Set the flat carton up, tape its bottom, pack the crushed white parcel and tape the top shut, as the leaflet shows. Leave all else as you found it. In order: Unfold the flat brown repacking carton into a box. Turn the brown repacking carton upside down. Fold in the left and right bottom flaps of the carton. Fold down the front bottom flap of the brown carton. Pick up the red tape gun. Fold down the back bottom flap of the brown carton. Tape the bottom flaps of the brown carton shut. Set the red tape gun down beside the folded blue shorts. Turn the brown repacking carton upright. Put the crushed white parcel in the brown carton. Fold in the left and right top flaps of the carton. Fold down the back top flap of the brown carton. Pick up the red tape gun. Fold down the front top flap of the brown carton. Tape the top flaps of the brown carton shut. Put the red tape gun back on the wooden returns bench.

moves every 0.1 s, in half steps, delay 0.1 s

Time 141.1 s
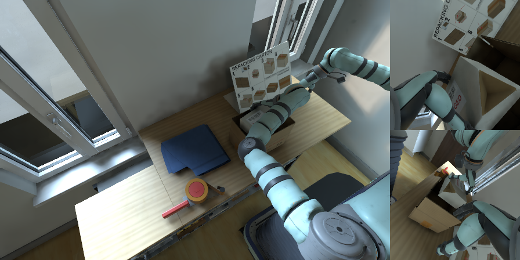C556 R613684411500600500403500477070t513498604i518581606m503581605e695650380 L565694387477594474556490417080t513521598i519403599m504404602e538653322

L500566496
L501562497499498498500
L499562498501498497500
L497562497502496499500
L499558496500496500500t498485505
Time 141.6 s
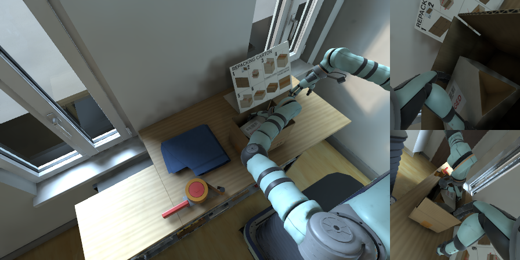C556 R613683411500600500403500477070t513498604i518581606m503581605e696650380 L565713387479594472558489420080t513521598i519403600m504404602e542662320

L499554496
L500546496502498499500
L501538497
L499530496503498501500
L500522496503498501500
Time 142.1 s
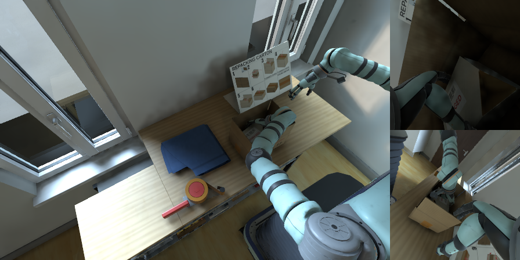C556 R613683411500600500403500477070t513498604i518581606m503581605e695650380 L565726387480594472560489421080t513521598i519403600m504404602e546666319

L500514496503498501500
L499510496503498501500t499486505i499521506
L500506496
L500504496502498499500
hold
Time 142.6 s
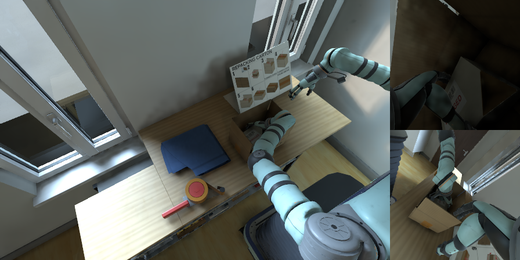C556 R613683411500600500403500477070t513498604i518581606m503581605e695650380 L565730386479594474561492421080t513522598i518403600m503404602e548668319

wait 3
L499502496t501488505i499516505m500510502
Lt500496502i500505502m500503501
Lt500501500i500499500m500499500
L497502497t500501499i500499499m500499499
Lt502502498i500499499m500498498
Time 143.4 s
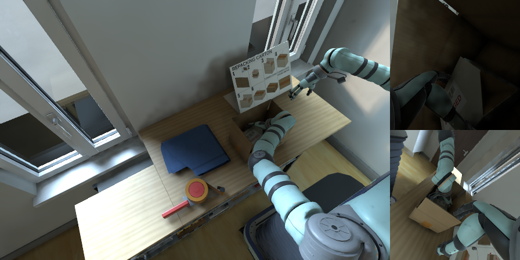C556 R613683411500600500403500477070t513498604i518581606m503581605e695650380 L566731386479594474562493422080t513523597i518401599m503402601e548669319

Lt500502498i500499499m500498498
Lt498505496i500495496m500493495
Lt497505495i500494496m501492495
Lt500502497
Lt501499500i500497498
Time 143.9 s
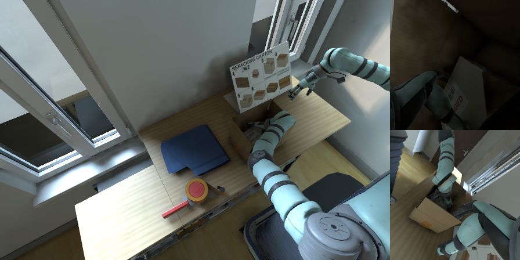C556 R613683411500600500403500476070t513498604i518581606m503581605e695650380 L565731386479594474562492422080t511529592i518396595m503395596e548669319

Lm500499499
hold
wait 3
L500492496
L500488496
L499480496
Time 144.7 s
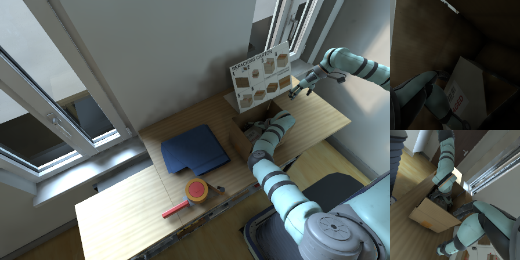C556 R613683411500600500403500476070t513498604i518581606m503581605e695650380 L565730386479594474562492422080t513527593i518394593m503394595e548669318

L500468496499500498500
L500452496497500499500e486478507
L499436496498502501500e482472509
L500420496500504500500e479470508
L500406496500506500500
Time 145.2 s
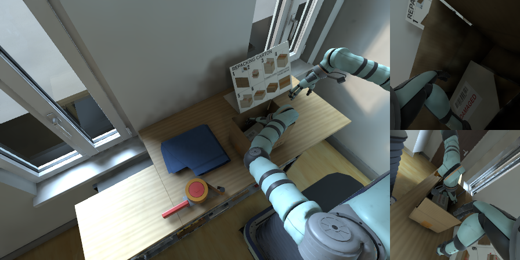C556 R613683411500600500403500476070t513498604i518581606m503581605e695650380 L565719386479594473561491421080t513527593i518394593m503394595e544665319

L500398496500506500500
L500394496500506500500
L500402496501506502500
L500418496499506503500
L499440496498504501500
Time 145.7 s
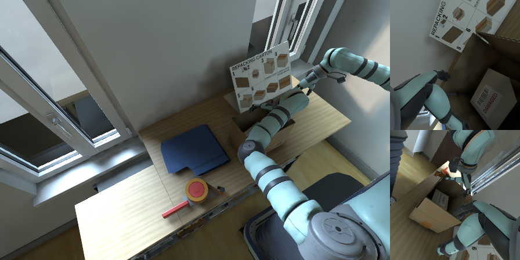C556 R613683411500600500403500476070t513498604i518581606m503581605e695650380 L566693386477594476556492417080t513527593i518394593m503394595e538655321

L499460498
L499480498
L499492496
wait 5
L498498494
hold
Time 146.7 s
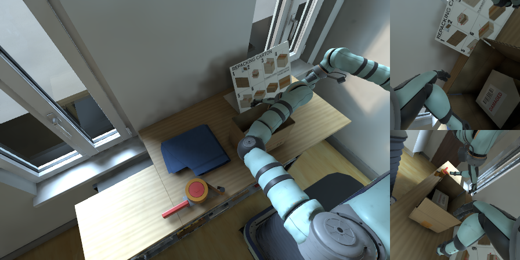C556 R613683411500600500403500476070t513498604i518581606m503581605e695650380 L566686386477594475555492417080t513527593i518394593m503394595e537649322

hold
hold
Rt500495500i500505500m500505500 L498496494501506497500t500495504i500506504m500506504
R500498496t500491499i500507499m500509500 L496498495501514497500t500489507i500512508m500512508
R499500496i500507499 L489500493502522495500t500489507i500512508m500512508
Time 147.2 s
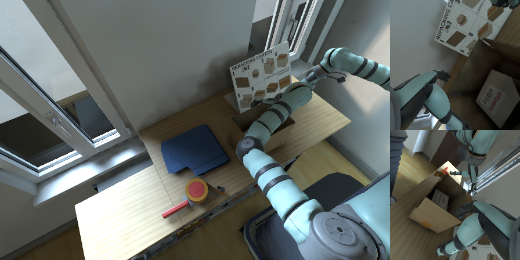C556 R613684411500600500403500476076t512496604i518584606m503583605e695650380 L565686385477594476552491415080t513525595i518397595m503396597e536650322

R499502498 L485502493501530491500t500492505i500512507m500512507
R499506496 L479502491500538489500t500495502i500505503m500505503
R499508496 L475504490502544489500t500497501i500504502m500504502
R499508498 L472506489501546487500t500495502i500502501m500502501
R499508498 L468508488501546487500t500499500i500505502m500504501
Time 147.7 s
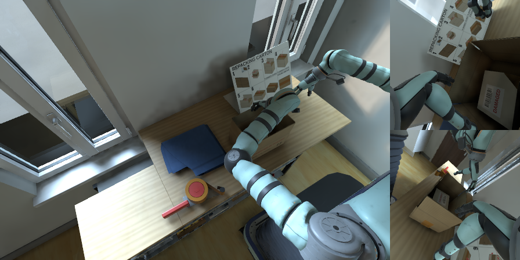C556 R613686411500600500403500476081t513489603i518589604m503589605e696651380 L560688384479597485520489403080t513514601i518409603m503409605e526656315

R499510498 L466508489501546487500t500504498i500501500m500501500
R501512497 L466508489501548487500t500499501
R501512497 L465508487502548489500i500499500m500499500
R499510496 L465508487502546489500t500495502i500499500
R499508496 L466508489501546487500t500497501
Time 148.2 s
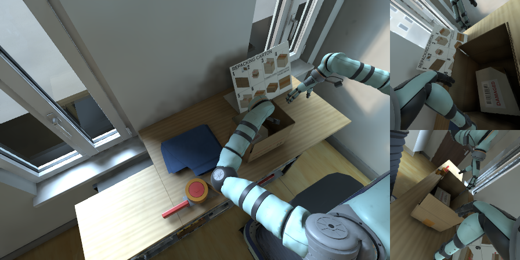C556 R613690411500600500403500476081t513489603i518589604m503589605e695653379 L552691382486599494474491404080t512512603i518410604m503410605e515661302

R499510498 L469508490501548487500
R501510497 L471508491501546487500
R501510497 L476510492502544489500
R499518498 L483518494501540491500
R497528497 L488526496502532493500
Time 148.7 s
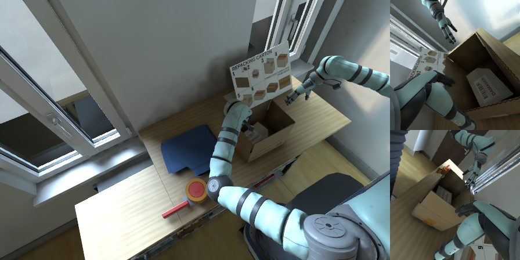C556 R613693411500600500403500477081t513489603i518589604m503589605e695655379 L544694381496600500436497423080t512510603i518413605m503410605e511665296

R495536493 L497536497500520496500
R493542492 L504542500499512498500
R488538490 L510538503499506498500
R483528489 L515528505
R480516486 L520514508
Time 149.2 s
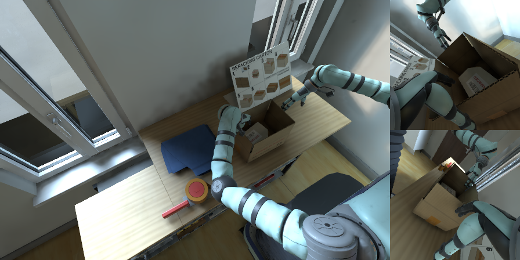C556 R611704410500600500403500476081t513489603i518589604m503589605e693661377 L545704382500600500425500434080t512510603i518413605m503410605e514669297

R477504485 L525504510
R475500484 L528500511
R472500483 L528500513
R470504481 L528502513t501500500
R467508480i500503499m501502500 L530506512
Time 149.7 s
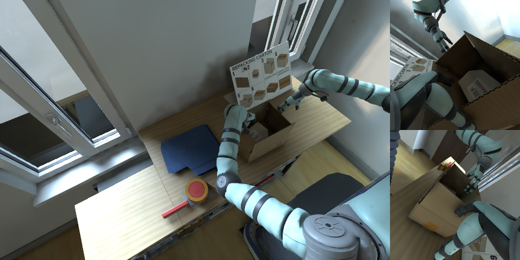C556 R604706406500600500403500477081t513489603i517586605m503588606e689663378 L552706385500600499425500434080t512512603i518412605m503410605e519670300

R467514480i501506498 L528510513t502498501
R470520481i501507498 L528512511t502495501
R475522484i501509497 L523516511t503493502
R477524485i501509497m500503499 L522518509t503490503
R481526488i501507497 L517518506t503491503
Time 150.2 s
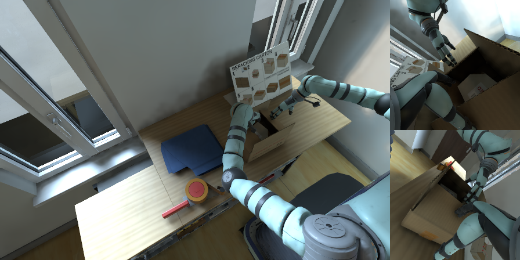C556 R597711402500600500403500477081t513489603i518589604m504588606e684666378 L558710389500600499425499434080t512514601i518412605m503410605e524671304

R485526488i500502499m500505499 L517518505t503491503
R491524493i500498501m500507499 L514518503t503491503
R493522494i500498501 L511518502t503490503
R496518495m500505499 L508518504t503488503
R499512498m500503500 L507514502t504488503
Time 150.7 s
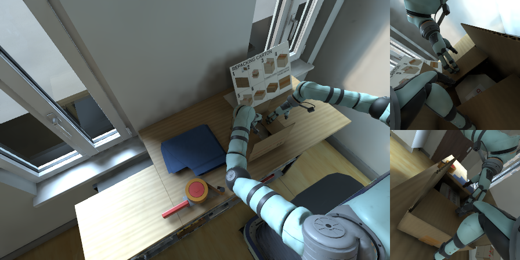C556 R593718400499600500403499477081t513489603i518590604m503591605e681670376 L561716390500600499425499434080t512513602i518412605m503410605e527673306

R501508497 L504510499t503489503
R501506497 L502506499
Rm500500501 Lt502494501
Rm500499501 L501500497t501497500
Rm500498501 Lt500498499
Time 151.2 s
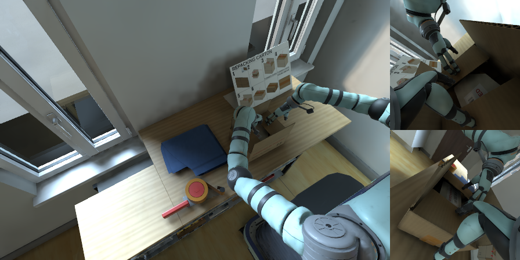C556 R593719400499600500403499477081t513489603i518590604m503593605e680671376 L562717391500600499425499434080t515506604i518412605m503410605e529674306

Lt500500499
Rm500497500
L501500497
Rm500497501 L501502497502502499500t500506498i500492496m500494497
Rm500496501 L502504499502504499500t499510495i500487492m500489493
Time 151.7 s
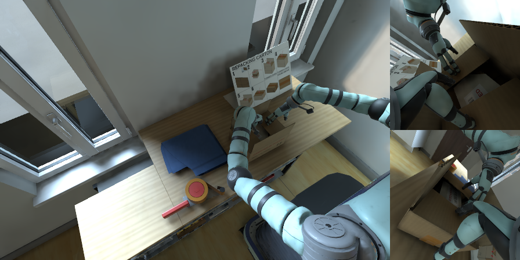C556 R593719400499600500403499477081t513489603i518590604m503592604e680671376 L562718391500600500425500434080t514507603i518412605m503410605e529674306

L503506501500506500500t502515490i500482489m500487492
Rm500495501 L503508503500510500500t498514486i500484489m500488491
L503510503502512499500t497509488i500488490m500489491
Rm500495501 L506510504502512499500m500492494
Rm500496501 L506510504500514500500t505509491i502495495
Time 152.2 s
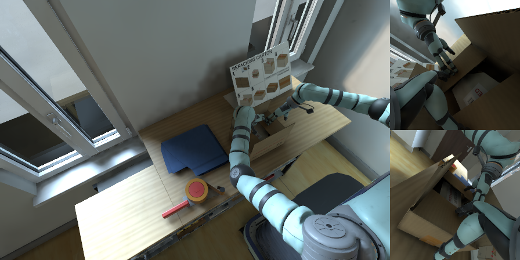C556 R593719400499600500403499476081t513489603i518590604m503590605e680671376 L563720392499600500420500440080t501516596i516393593m503393593e531674308

L506510504500514500500t513507492i503495495
R500496500m500499500 L508512504501512497500t515506492i503495496
R500490500 L508512504502512499500t517505493i504496497
R503482501m499502499 L507510502500510500500t519506492i504497498
R504470500m498503499 L506510498500508500500t521506493i505499500
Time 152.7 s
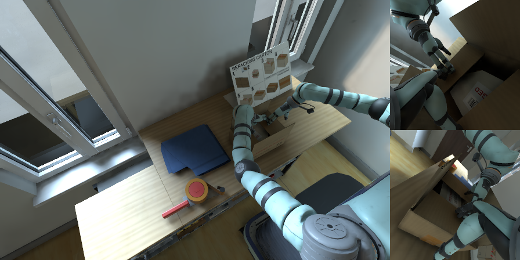C556 R594719400500600500403500476081t513489603i518590604m505585606e681671376 L564723394500600500414500448080t501519595i516388587m503390591e536672312

R506452500m498505499 L505510496t522506493
R508432497m498506498 L502510495i505502502
R510418492m498506498 L500508496t513504492i503502502
R511416483501504502500m500502499 Lt508506491i499502502
R508424476500510506500 Lt506508490i497502501m502500500
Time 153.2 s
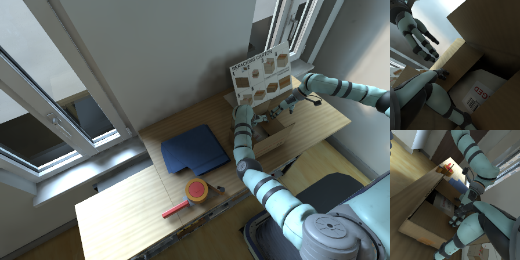C556 R596701399499600501403499478081t513489603i518590604m503591604e686662379 L565724394500600500413500451080t517522594i521389589m503389591e538672313

R503442469502518512500m501499501 Lt505510489i497501501
R501466461504526516500 Lt505512488
R497488452503532520500 Lt504512487
R493502447505536524500 Lt503512487
R490508444505538526500e529558462 Lt502510488m502500501
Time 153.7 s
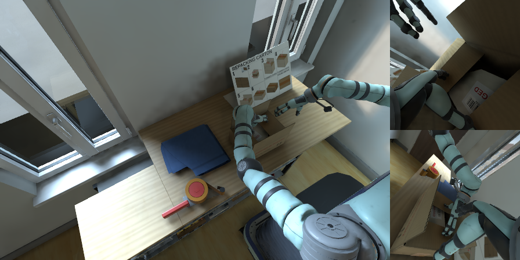C556 R596693390486599506401486500081t513489603i518590604m504590605e695661377 L565724394500600500413500451080t518528590i518390590m503389590e538672313

R489510442506538528500e516578451 Lt501509489
R489510440508538527500e506592440
R489512442508540527500 Lt501507491
R488512445508540527500 Lt500506491
R487512443507540525500
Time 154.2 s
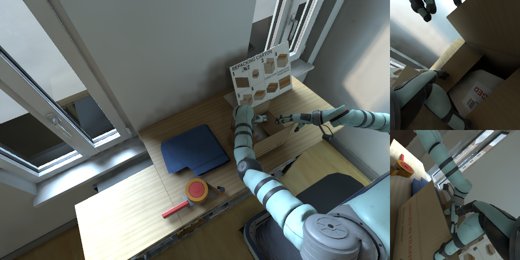C556 R592696375466592520414461533081t513489603i518589604m504590605e699682362 L565724394500600500413500450080t517532588i518390590m503389591e538672313

R489510447506540523500 Lt499506492
R491508452508534521500
R492508462506526515500
R495506474504518511500 Lt499506492
R496504484503512508500
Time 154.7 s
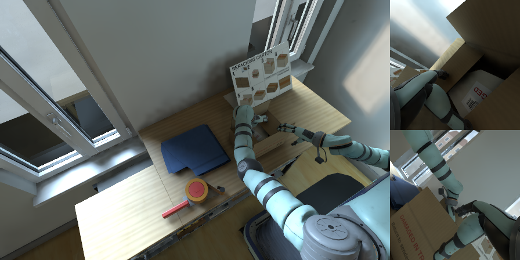C556 R590699363458583536437445554081t513489603i518589604m504590605e691705333 L565724394500600500413500450080t515532588i518390590m503389590e538672313

Lt500506492
hold
Lm501502501
Lt501506493
Rt503502501i500501500 Lt502506493
Rt525518502i500505498m500506499 Lm501502502
Rt547543493i502519490m500516496
